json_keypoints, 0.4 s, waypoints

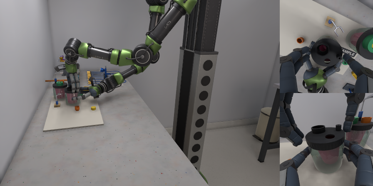R 625 -21 905, 98 5 -18, 5 -100 0, 77, tips 0 -46 145, 12 48 146, -12 48 146. L 630 -21 954, 0 1 -100, 30 -95 -1, 88, tips 0 53 145, 12 -52 147, -12 -52 147. Base. Camera 583 1108 1312, -28 -90 -33, -96 28 3
{"right": {"points": [506.8, -26.2, 926.1, 622.5, 28.0, 905.1, 627.1, -69.0, 905.0], "thumb": [0.0, -46.4, 145.3], "index": [11.5, 47.8, 146.2], "middle": [-11.5, 47.8, 146.0]}, "left": {"points": [629.9, -22.3, 1074.2, 646.3, -72.9, 953.9, 613.7, 30.1, 954.6], "thumb": [0.0, 53.1, 145.0], "index": [11.5, -52.3, 146.5], "middle": [-11.5, -51.8, 146.5]}, "base": [0.0, 0.0, 0.000]}

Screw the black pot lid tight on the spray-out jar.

{"right": {"points": [506.5, -26.8, 924.7, 622.5, 20.0, 903.4, 626.4, -62.4, 903.4], "thumb": [0.0, -22.5, 142.3], "index": [11.5, 28.3, 144.7], "middle": [-11.5, 28.2, 144.6]}, "left": {"points": [630.3, -22.3, 1100.3, 648.4, -72.4, 979.9, 612.1, 29.6, 980.7], "thumb": [0.0, 53.3, 144.9], "middle": [-11.5, -52.1, 146.5]}, "base": [0.1, 0.0, 0.000]}
